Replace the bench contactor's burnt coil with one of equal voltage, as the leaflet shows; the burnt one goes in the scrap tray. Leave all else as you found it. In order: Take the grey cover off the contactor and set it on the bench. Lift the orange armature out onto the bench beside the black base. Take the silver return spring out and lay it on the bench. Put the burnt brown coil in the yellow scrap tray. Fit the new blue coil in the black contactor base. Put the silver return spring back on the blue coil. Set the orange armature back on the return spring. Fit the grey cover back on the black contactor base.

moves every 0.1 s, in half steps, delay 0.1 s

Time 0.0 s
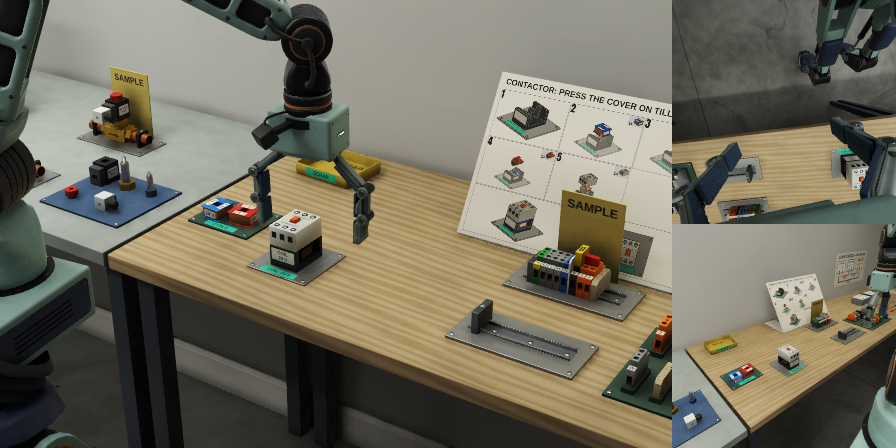C527 R484677596500600500411500546138e404571590

hold
B501498500
B504493500
B508486500
B512480500
B515474500
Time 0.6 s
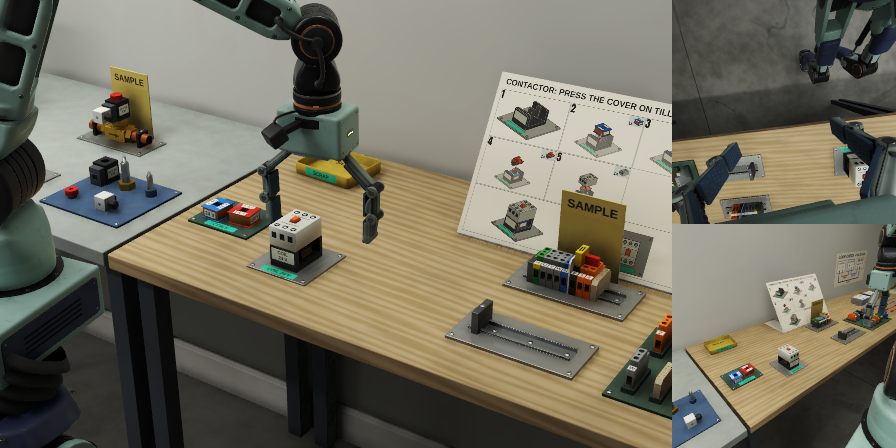C527 R489677596500600500411500546138e408571590

B517470500
B518467500
B519466500
B519467500
B518469500
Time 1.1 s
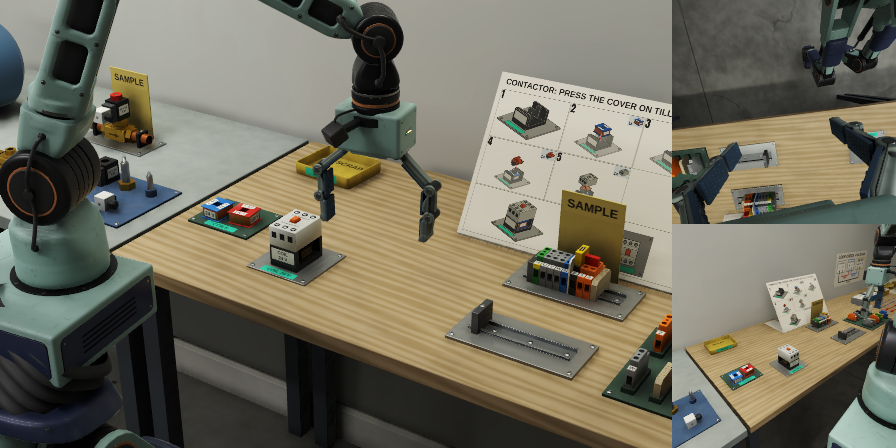C527 R509677597500600500411500546138e427571591

B516472500
B513477500
B510482500
B507488500
hold
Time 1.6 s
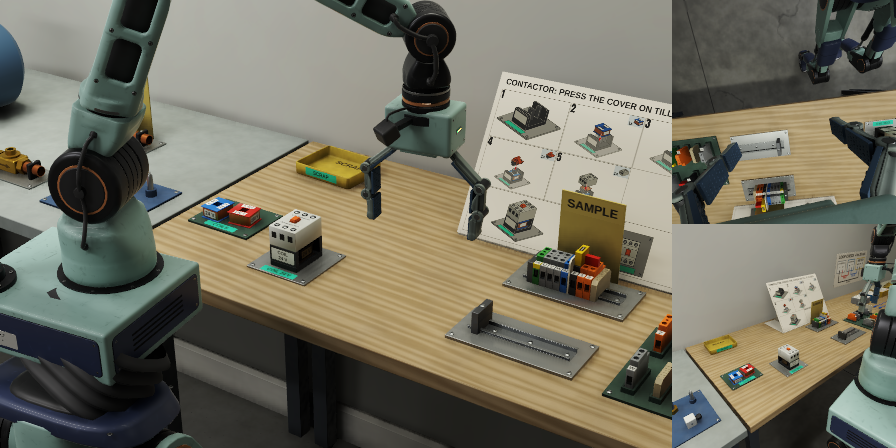C527 R524677597500600500411500546138e443571591

hold
hold
hold
hold
R483502525500502500460
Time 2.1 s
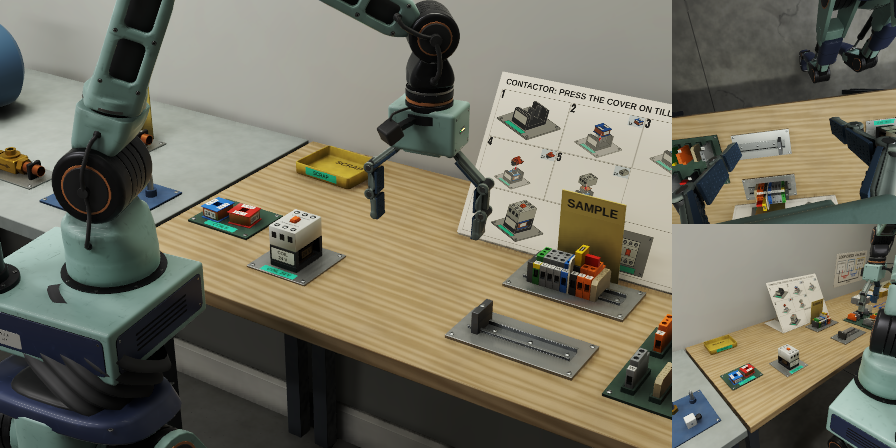C527 R524677597500600500411500546138e444571592

R466504552500502500460
R454510573500502500460
R449516582500504500460
R447520586500504500460
R445522587500504500500
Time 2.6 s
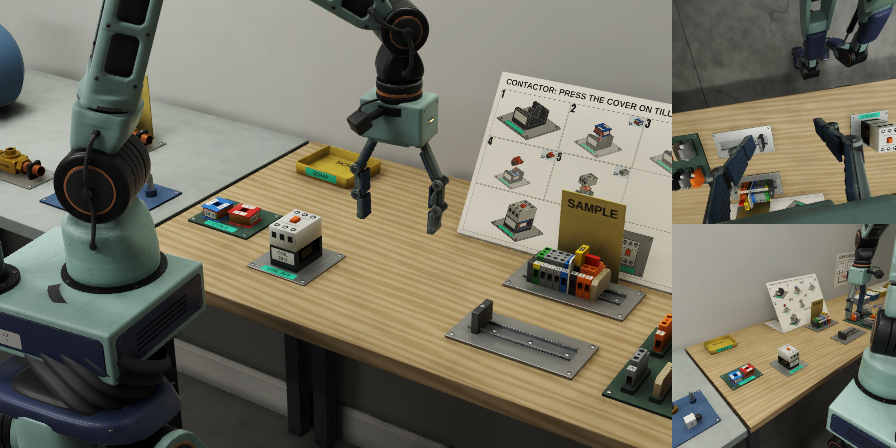C527 R514680614500600500413500549092e439569596

R446522585500504500500
R447524586502504501500
R447524586502504501500
R447524583502504501500
R446526585502504501500
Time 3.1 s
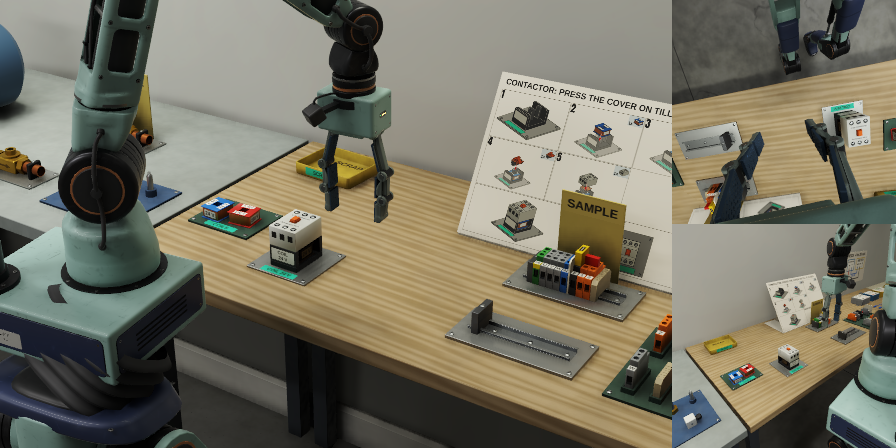C527 R499687637501600500415501552074e435568601

R447528586502504501500
R448530584502504501500
R448530584500504500500
R448532584500504500500
R450536580502504501500e534516532
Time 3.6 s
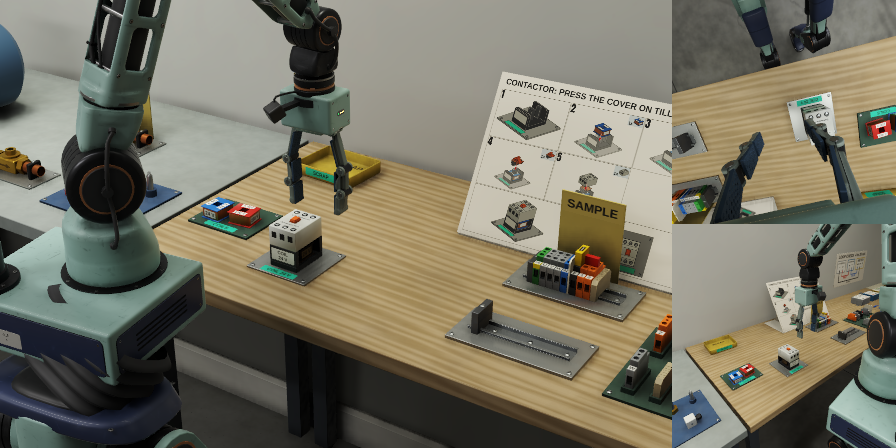C527 R484695660501600499417501556074e438569608

R458538569
R469536550502502501500
R482522527
R494508508
hold
